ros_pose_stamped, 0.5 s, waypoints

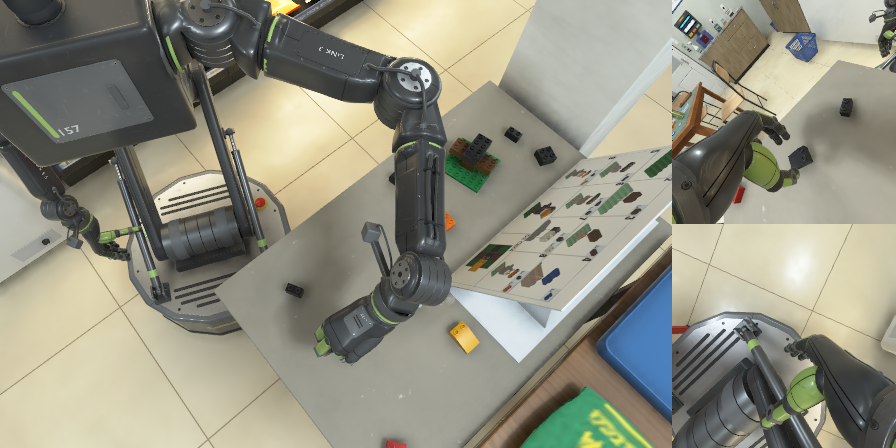R 9 -187 380, 2 78 -63, 27 -61 -74, 96, tips 15 -12 123, 21 106 124, 4 106 125, -13 107 122, -28 104 102. L 505 293 811, 1 0 -100, -18 98 0, 45, tips 15 -17 124, 24 -77 125, 6 -77 126, -10 -40 66, -21 -39 59. Base. Camera 650 244 1624, -39 10 -92, 29 96 -2
right_pose: {position: {x: 0.0086, y: -0.1868, z: 0.3799}, orientation: {x: -0.895, y: -0.121, z: -0.066, w: 0.425}}
right_gripper: {position: 0.0960}
right_thumb: {thumb_x: 0.0149, thumb_y: -0.0121, thumb_z: 0.1230}
right_index: {index_x: 0.0211, index_y: 0.1057, index_z: 0.1242}
right_middle: {middle_x: 0.0039, middle_y: 0.1063, middle_z: 0.1253}
right_ring: {ring_x: -0.0125, ring_y: 0.1067, ring_z: 0.1216}
right_little: {little_x: -0.0282, little_y: 0.1044, little_z: 0.1022}
left_pose: {position: {x: 0.5046, y: 0.2931, z: 0.8114}, orientation: {x: -0.092, y: 0.996, z: -0.001, w: 0.005}}
left_gripper: {position: 0.0454}
left_thumb: {thumb_x: 0.0149, thumb_y: -0.0165, thumb_z: 0.1242}
left_index: {index_x: 0.0238, index_y: -0.0766, index_z: 0.1250}
left_middle: {middle_x: 0.0058, middle_y: -0.0772, middle_z: 0.1257}
left_ring: {ring_x: -0.0098, ring_y: -0.0398, ring_z: 0.0659}
left_little: {little_x: -0.0211, little_y: -0.0390, little_z: 0.0595}
base: {forward: 0.0000, left: 0.0000, turn_left: 0.000}

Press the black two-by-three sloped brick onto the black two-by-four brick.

right_pose: {position: {x: 0.0086, y: -0.1868, z: 0.3799}, orientation: {x: -0.892, y: -0.125, z: -0.070, w: 0.430}}
right_thumb: {thumb_x: 0.0149, thumb_y: -0.0120, thumb_z: 0.1231}
right_index: {index_x: 0.0211, index_y: 0.1056, index_z: 0.1243}
right_ring: {ring_x: -0.0126, ring_y: 0.1067, ring_z: 0.1216}
left_pose: {position: {x: 0.5074, y: 0.2890, z: 0.7929}, orientation: {x: -0.061, y: 0.998, z: 0.000, w: 0.006}}
left_gripper: {position: 0.0459}
left_thumb: {thumb_x: 0.0149, thumb_y: -0.0156, thumb_z: 0.1243}
left_middle: {middle_x: 0.0057, middle_y: -0.0772, middle_z: 0.1257}
left_ring: {ring_x: -0.0098, ring_y: -0.0398, ring_z: 0.0658}
left_little: {little_x: -0.0209, little_y: -0.0389, little_z: 0.0595}
base: {forward: 0.0001, left: 0.0006, turn_left: 0.001}
